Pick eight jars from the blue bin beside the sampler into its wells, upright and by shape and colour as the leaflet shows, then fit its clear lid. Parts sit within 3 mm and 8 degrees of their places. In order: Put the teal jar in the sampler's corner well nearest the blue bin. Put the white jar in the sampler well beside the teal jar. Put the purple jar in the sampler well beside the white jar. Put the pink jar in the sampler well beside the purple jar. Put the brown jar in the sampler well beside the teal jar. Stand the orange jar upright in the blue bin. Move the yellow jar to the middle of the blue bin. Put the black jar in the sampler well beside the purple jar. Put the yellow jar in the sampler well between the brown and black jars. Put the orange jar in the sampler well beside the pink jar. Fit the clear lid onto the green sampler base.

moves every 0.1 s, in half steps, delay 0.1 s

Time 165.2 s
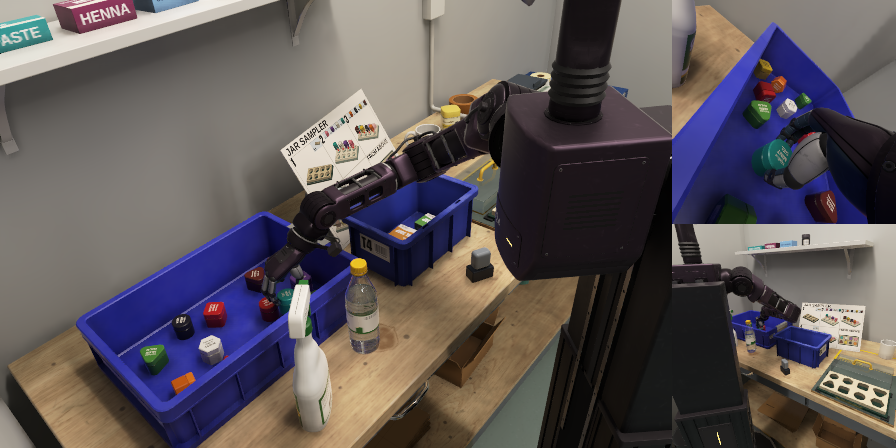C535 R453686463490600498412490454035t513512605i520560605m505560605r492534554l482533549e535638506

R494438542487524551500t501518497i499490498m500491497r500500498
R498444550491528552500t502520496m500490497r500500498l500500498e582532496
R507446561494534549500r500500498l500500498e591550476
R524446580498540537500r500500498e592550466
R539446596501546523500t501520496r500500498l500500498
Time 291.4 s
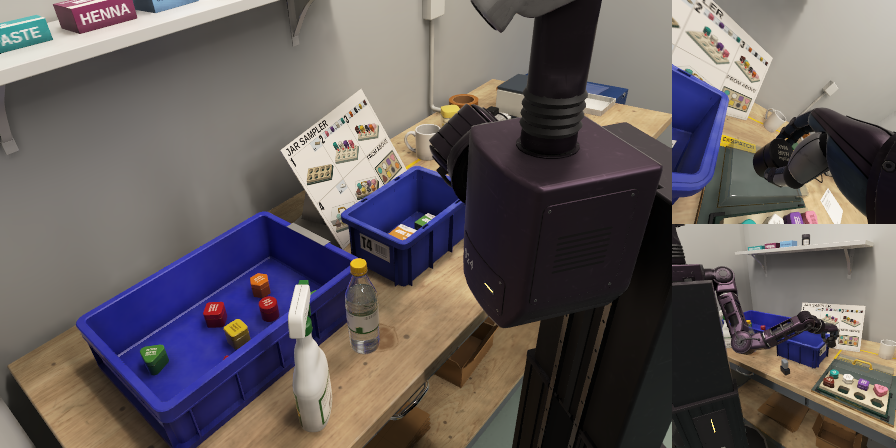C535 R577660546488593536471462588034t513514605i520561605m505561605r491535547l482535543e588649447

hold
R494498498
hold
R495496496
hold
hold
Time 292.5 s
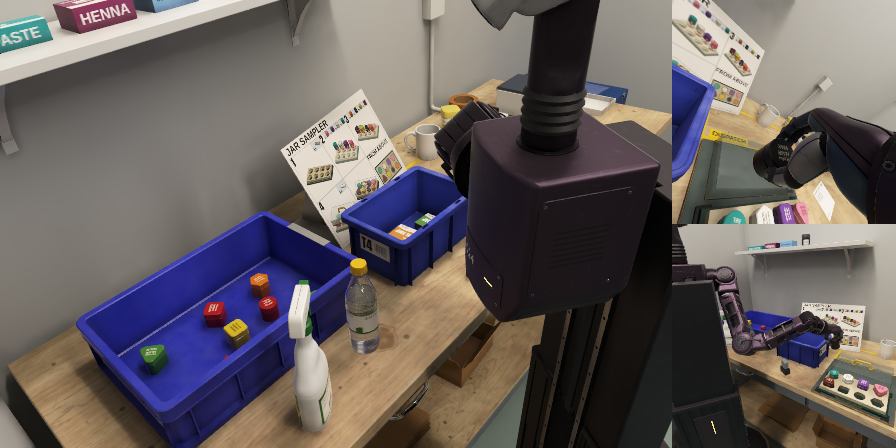C535 R587659548490593537476462589034t513514605i520561605m505561605r491535547l482535543e592649449

B466472444
B471476452
B479482466
B491493486
hold
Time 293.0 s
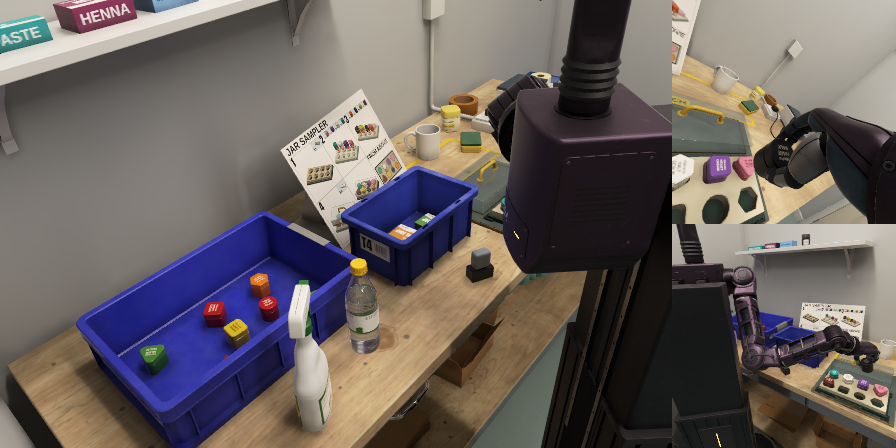C535 R628660558496593537491463592034t512514605i520561605m505561605r491536547l482535543e615649459

hold
hold
hold
hold
hold
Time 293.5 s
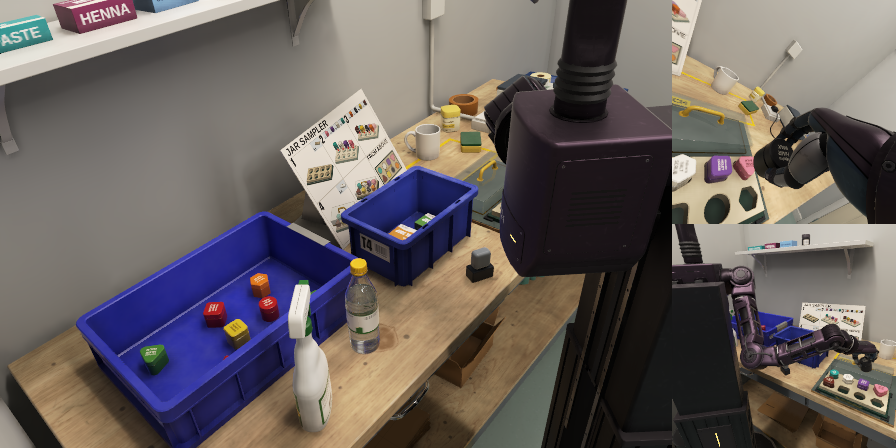C535 R627660558496593537491463592034t512514605i520561605m505561605r491536547l482535543e616649459

hold
hold
Rt502519496
hold
R498506499498500499500
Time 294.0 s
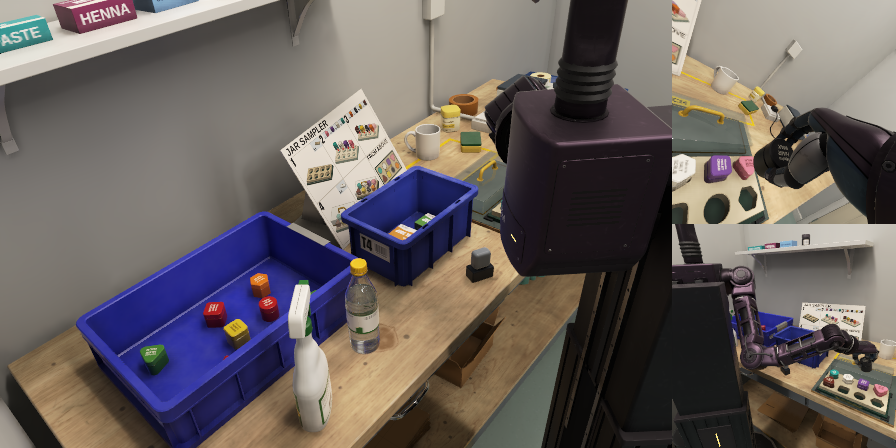C535 R627660557496593537491462592034t512514605i520561605m505561605r491536547l482535543e616649459

R499518497492500499500
R496542499485500499500
R498570499480500497500
R500588500478500497500
R497592501476500496500
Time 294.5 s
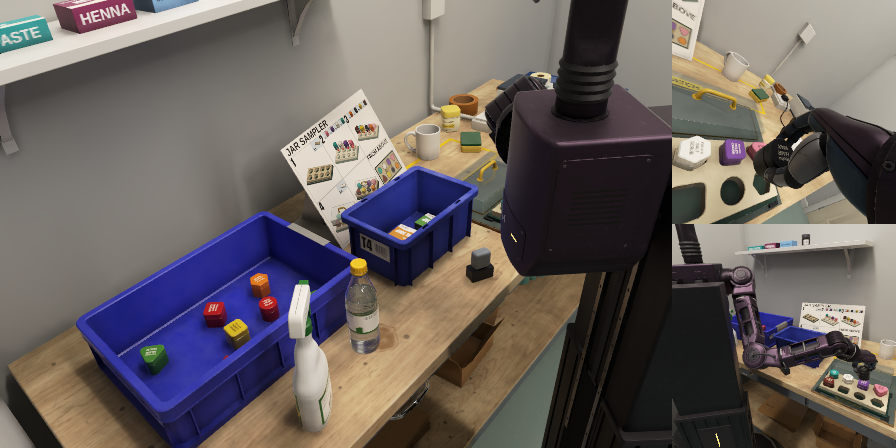C535 R627672557497597526491474596034t513514605i520561605m505561605r491536547l482535543e615649461

R496584499478500497500
R497564497485500499500e487508521
R499538497494500500500
hold
R499500497499500497500
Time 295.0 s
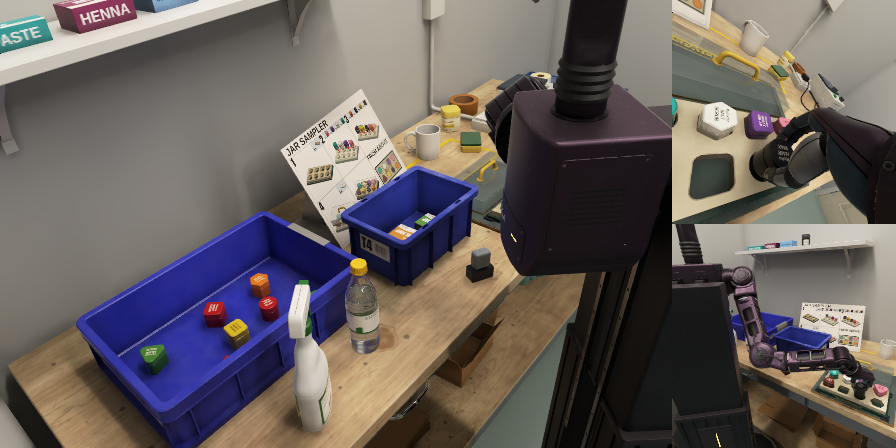C535 R627690557498599512490488599034t513514605i520561605m505561605r491536547l482535543e613650465

hold
R496498499
hold
hold
hold
hold
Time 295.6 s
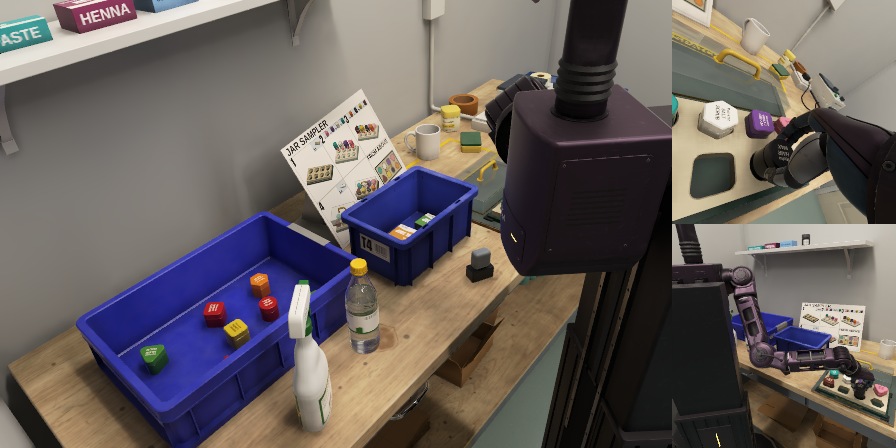C535 R627689557499599512490488599034t513514605i520561605m505561605r491536547l482535543e613650466

R500502500497500501500
R501506503495500503500
R501508504495500503500
R497508501
R497510497
R497510497
